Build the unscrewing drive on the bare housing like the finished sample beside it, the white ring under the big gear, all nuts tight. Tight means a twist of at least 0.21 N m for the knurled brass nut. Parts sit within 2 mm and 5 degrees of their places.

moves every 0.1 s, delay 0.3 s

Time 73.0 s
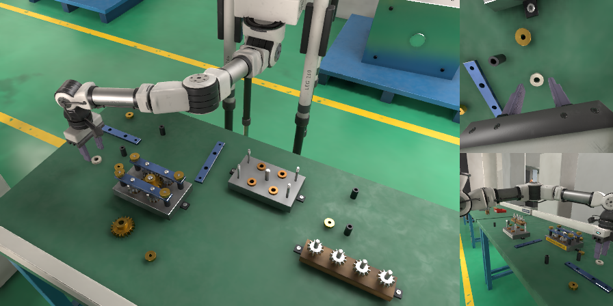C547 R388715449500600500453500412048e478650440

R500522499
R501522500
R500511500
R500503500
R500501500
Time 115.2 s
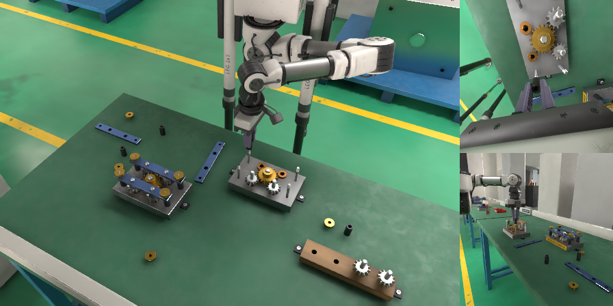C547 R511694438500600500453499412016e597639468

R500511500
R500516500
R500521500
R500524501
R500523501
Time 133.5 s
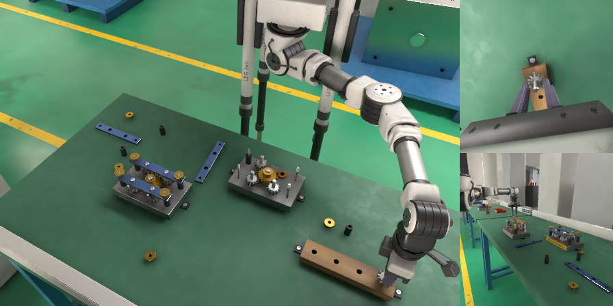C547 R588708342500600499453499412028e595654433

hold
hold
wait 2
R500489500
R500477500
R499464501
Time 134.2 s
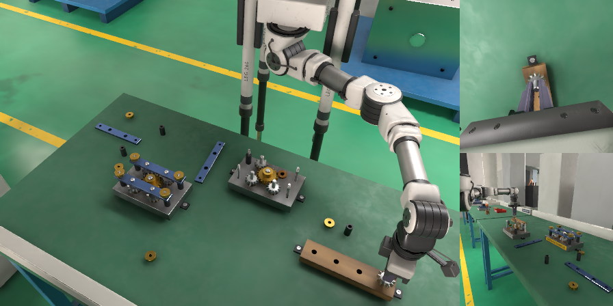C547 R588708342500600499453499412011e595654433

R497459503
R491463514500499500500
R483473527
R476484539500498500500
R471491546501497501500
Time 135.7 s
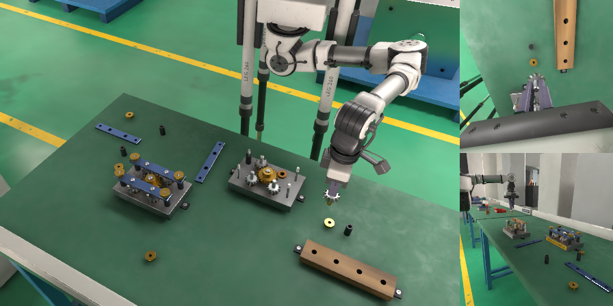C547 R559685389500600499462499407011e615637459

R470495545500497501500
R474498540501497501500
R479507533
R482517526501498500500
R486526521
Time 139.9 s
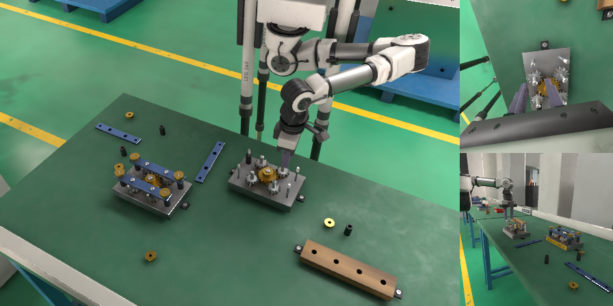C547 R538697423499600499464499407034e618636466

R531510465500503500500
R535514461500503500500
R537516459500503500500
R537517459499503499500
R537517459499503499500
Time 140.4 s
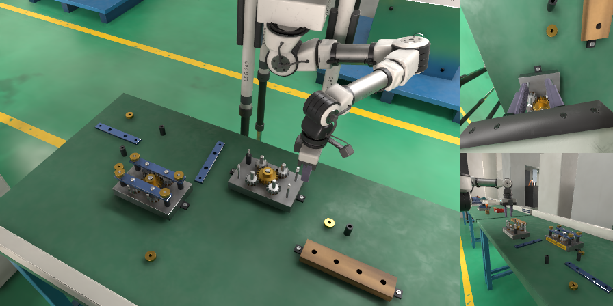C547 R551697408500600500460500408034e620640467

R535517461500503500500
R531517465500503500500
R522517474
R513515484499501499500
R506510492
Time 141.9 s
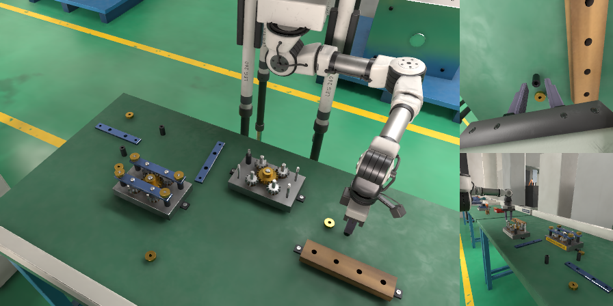C547 R576713379500600500453500412034e618652460

hold
hold
R500500500500500500476
hold
hold
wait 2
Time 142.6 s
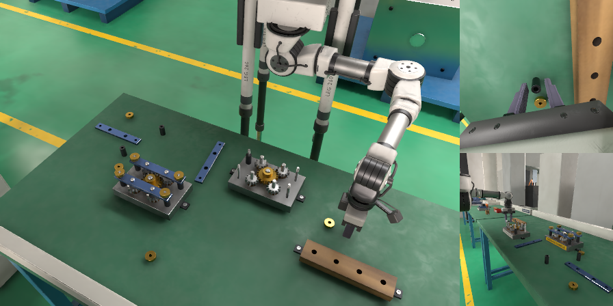C547 R576718379500600500453500412034e619654460

hold
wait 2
R499489501
R497479502
R488472508
R478472515
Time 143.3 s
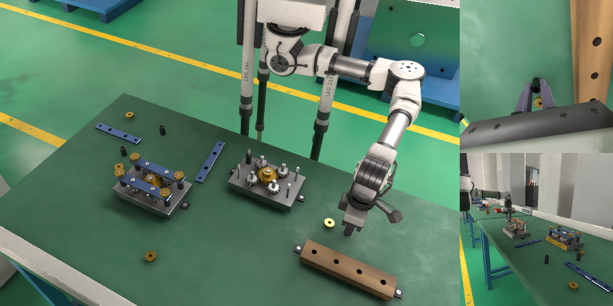C547 R576718379500600500453500412017e619654460

R467472521
R461473525
R458474527
R458474527
R458475527
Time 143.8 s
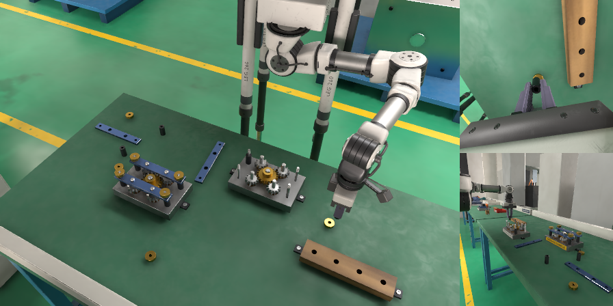C547 R566704386500600499453500412017e618647461

R458477527
R463482524
R469489520
R479501513
R488510507
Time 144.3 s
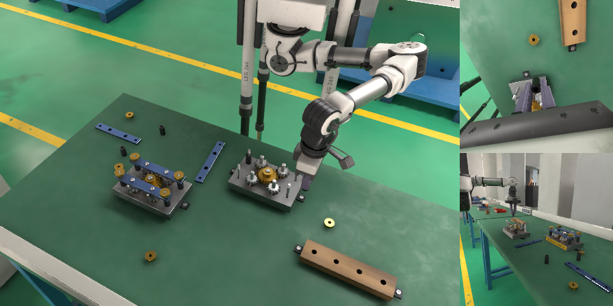C547 R547693399501600499453500411017e615638459

R495512503
R499509501
hold
hold
hold
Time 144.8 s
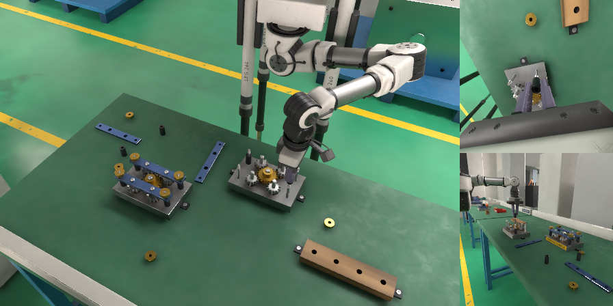C547 R537694405500600500453500412017e612637456

R500501499
R500502499
R500505500
R500507500
R500511500
R500515500
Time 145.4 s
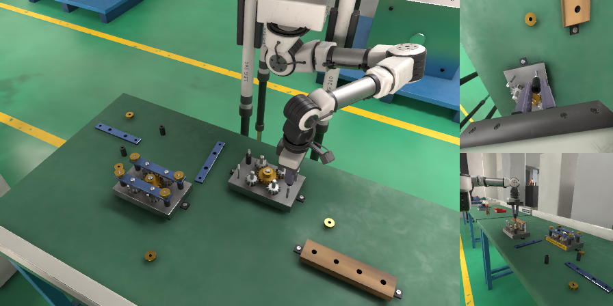C547 R537695405500600500453500412017e613638456

R500521500
R500524500
R500523500
R500520500
R500515500
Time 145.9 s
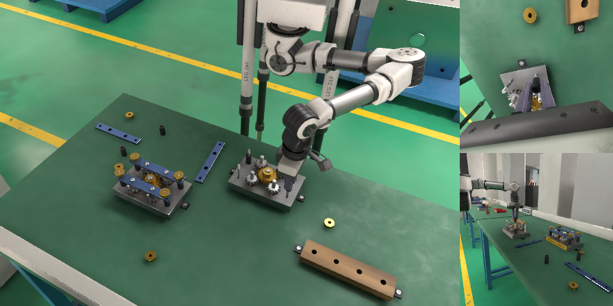C547 R537703405500600500453500412017e613641455

R500509500
R500504500
R500501500
R500501500
hold
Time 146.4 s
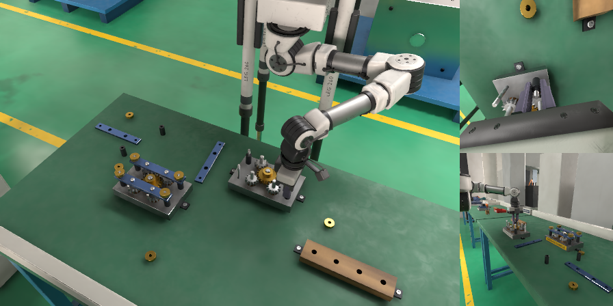C547 R537711405500600500453500412017e613645454

hold
R500501500500501500510
hold
hold
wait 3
R500494500
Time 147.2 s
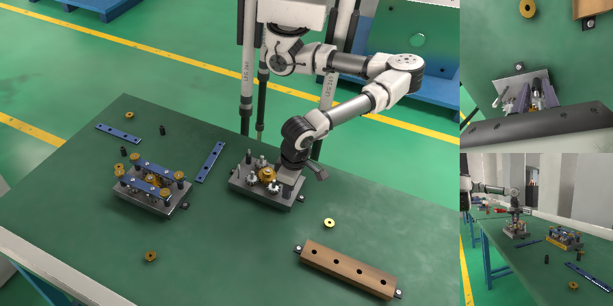C547 R537711405500600499453500412025e614645454

R500484500
R500473500
R498466502
R490468508500500500507
R477477517
R465487526
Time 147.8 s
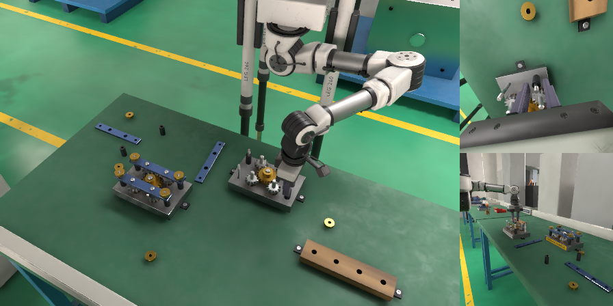C547 R537705405500600499453499412027e613643455

R458494531
R455499533
R454500534
R454501534
R454502534e467504468
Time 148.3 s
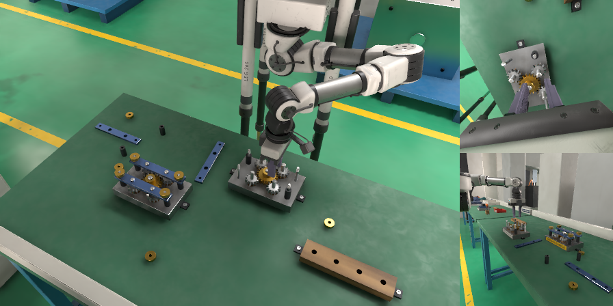C547 R525695414500600499453499412034e608635451

R454504534e463508466
R454505534e458501469
R455507534e453493473
R454508534e449496474
R455510533e445510472
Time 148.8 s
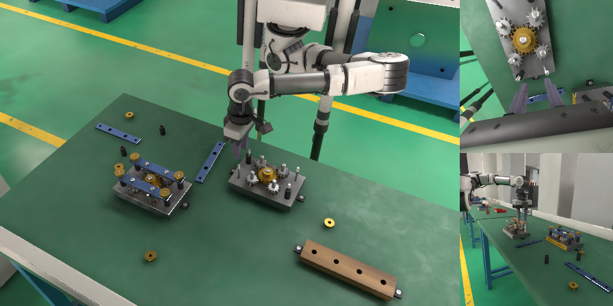C547 R504695430500600499453499412034e592633436

R455510533e443514474
R455509533
R455509533
R454509534
R454510534
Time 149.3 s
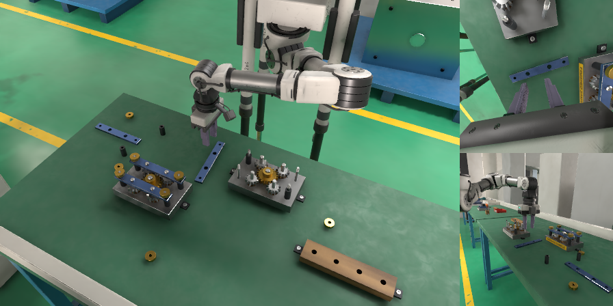C547 R481699448500600499453499412034e565635423

R455509533
R455509533
R458510532
R463511528
R472511521
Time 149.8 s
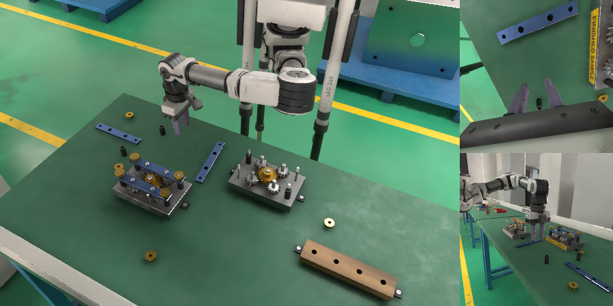C547 R456705467500600499453500412034e532634420

R482511513
R492509506
R497505502
hold
hold
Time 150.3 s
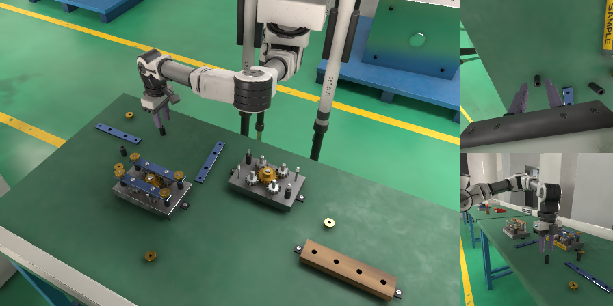C547 R440710479500600500453500412034e510636425

hold
R499510499
R499519499
R499519500
R500510500
R500504500
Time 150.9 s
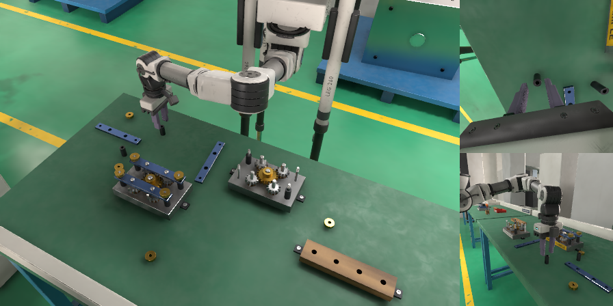C547 R438712480500600500453499412034e509637425

hold
hold
R500499500500500500476
hold
hold
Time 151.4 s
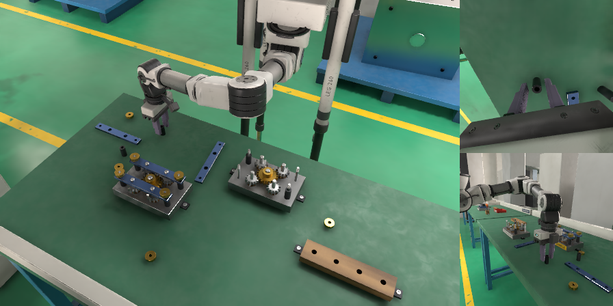C547 R438718480500600500453500412034e508640424

hold
hold
hold
hold
hold
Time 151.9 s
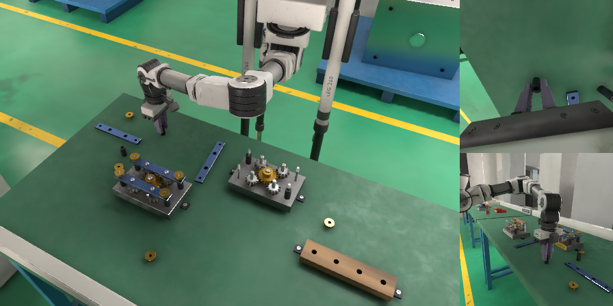C547 R438718480500600500453500412018e508640424

R501491499
R504481497
R515474489
R528475480
R539479472
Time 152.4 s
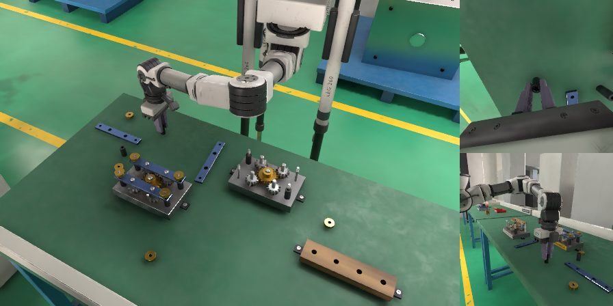C547 R438716480500600500453500412016e508640424

R543483469
R545485469
R546486470
R547486471
R547486471
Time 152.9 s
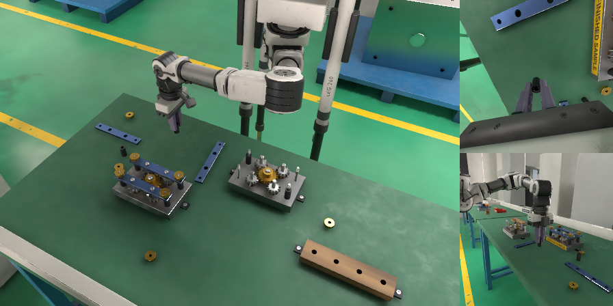C547 R452705469499600500453499412016e528633421

R547486472e563505510
R547487472
R547487473
R548486473
R549486474
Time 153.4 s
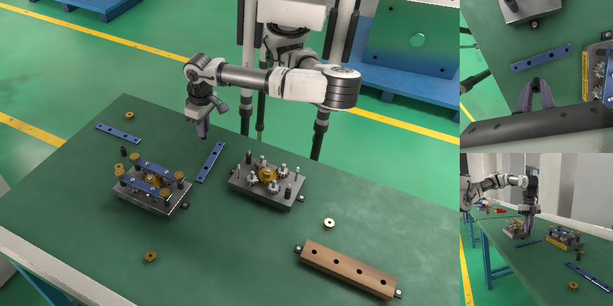C547 R478698453499600499453499412016e561633422

R549488475
R549491475
R550493475
R551496476
R552498477
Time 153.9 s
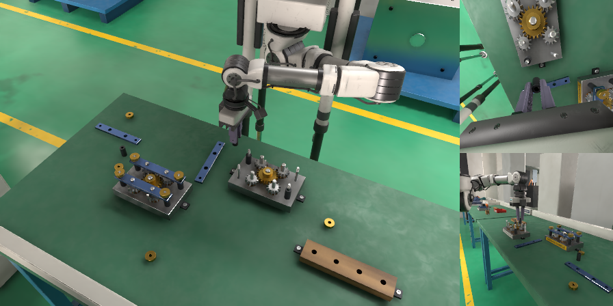C547 R503691439499600499452499412016e591637435

R552499477
R551499478e530500542
R548501480e525494541
R543503483
R531507488
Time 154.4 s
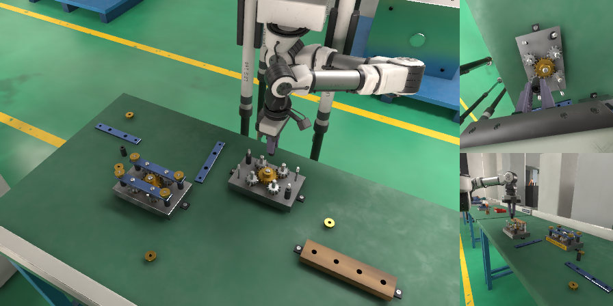C547 R526689428500600499453499412016e613646453

R518510492
R508510497
R502508499
R500504500
hold
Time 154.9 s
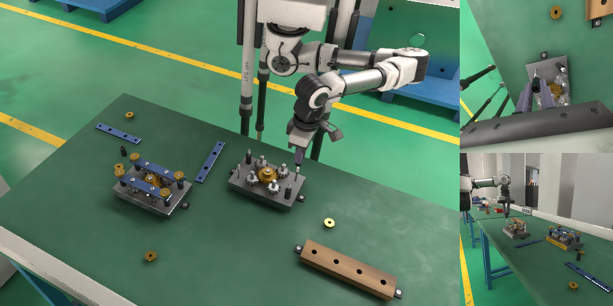C547 R545692420500600499453499412016e622647467

hold
R499501501
R499503501
R500505501
R500507500
R500511500
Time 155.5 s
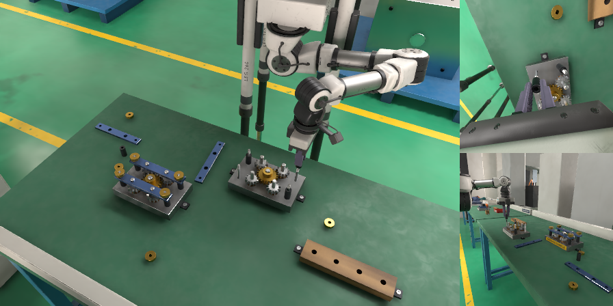C547 R545694420500600499453499412016e622648468

R499515500
R500520500
R500524500
R500524500
R500520500
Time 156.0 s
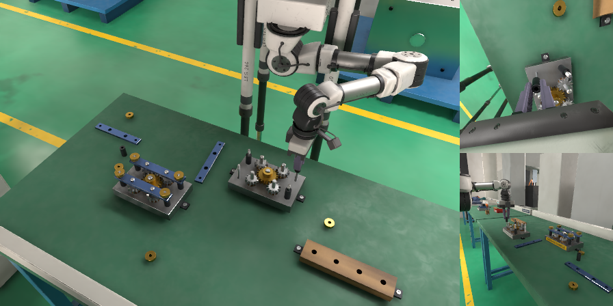C547 R545700420500600499453499412016e622651467

R500514500
R500509500
R500505500
hold
hold
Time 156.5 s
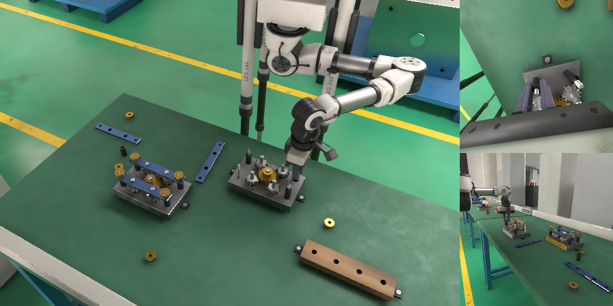C547 R545709420500600499453500412016e623656467

R500501500500500500511
hold
hold
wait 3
R500494500
R500483500
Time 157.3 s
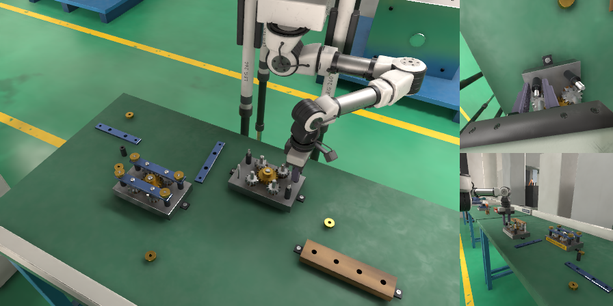C547 R545711420500600499453499412027e623656468

R499473501
R496466501
R486469503501500500507
R469478507
R455488511
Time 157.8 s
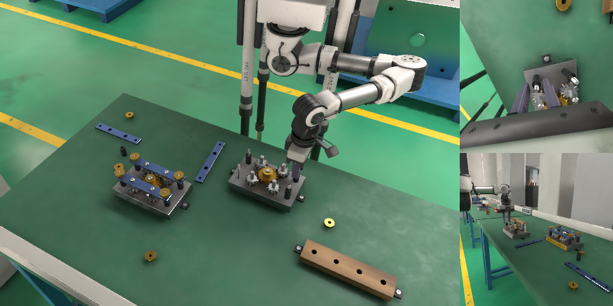C547 R545706420500600499453499412027e623653468

R447495513
R444499514
R443501514
R443501514
R443501514
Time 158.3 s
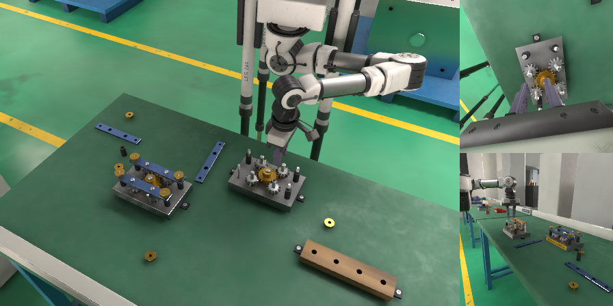C547 R529695424500600500453500412034e614645455

R443503514
R443504513
R444506513
R444507514
R444508514
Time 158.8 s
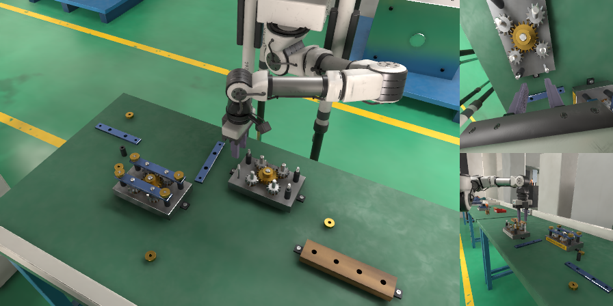C547 R503695431500600500453500412034e591638434

R444508513
R444508513
R443508514499499501500
R443508514
R444508513
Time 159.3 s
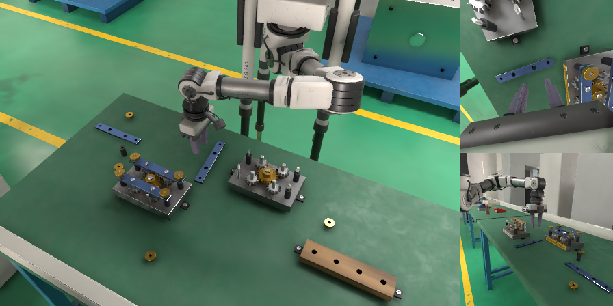C547 R471699439500600500453500412034e560635421

R444508513
R444508513
R444508514
R444508514
R447509512
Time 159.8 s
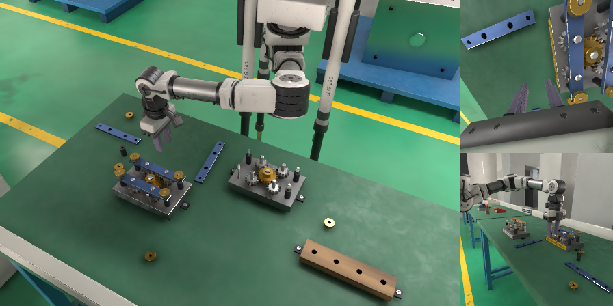C547 R443703447500600500454500411034e529637420

R452510511
R464511508
R478511505
R490509501
hold
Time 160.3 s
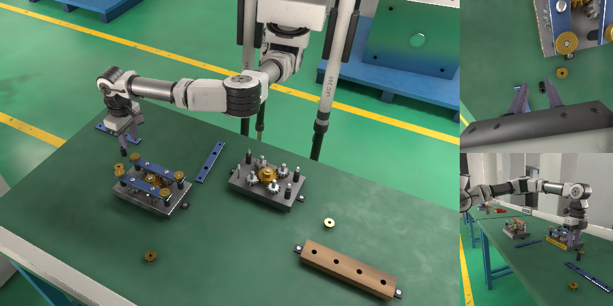C547 R418707453500600500454500411034e502641427

R499501500
hold
hold
R500511500
R499520500
R499520501
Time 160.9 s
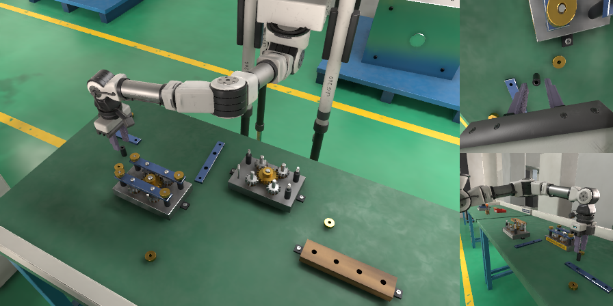C547 R409711455500600500453499411034e496644429

R499511500
R500504500
hold
hold
R500500500500500500476
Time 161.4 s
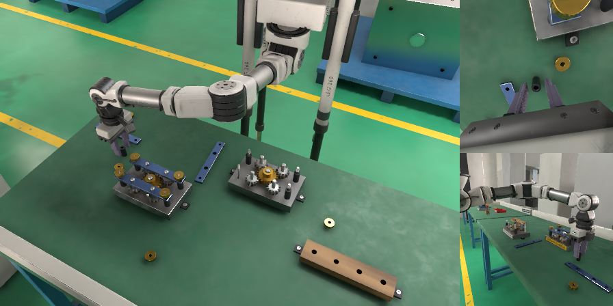C547 R409717455500600500453499411034e495647429

hold
hold
hold
hold
hold
hold
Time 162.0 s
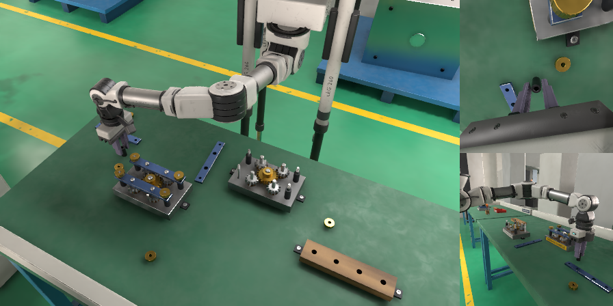C547 R409718455499600500453499411023e496647429

hold
R502490500
R505480498
R519474494
R534476489
R546480484
R551484482
R554487482
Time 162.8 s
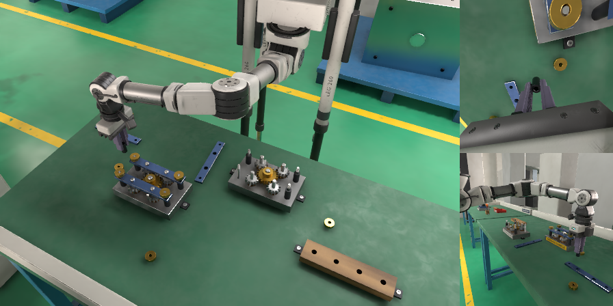C547 R410713455499600499453499412016e499644428

R555488483
R555488483
R554488482e557497495
R554487482e557497499
R554487482
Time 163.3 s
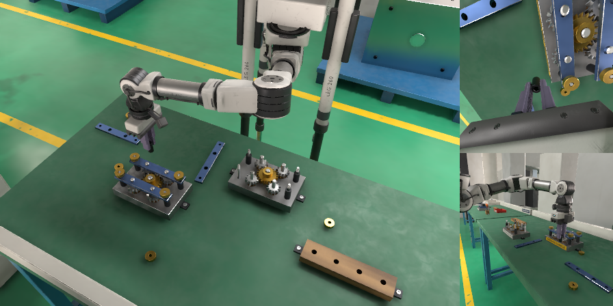C547 R437703446499600499453499412016e525637420

R555488482
R554488482
R554488482
R554487482
R553488483
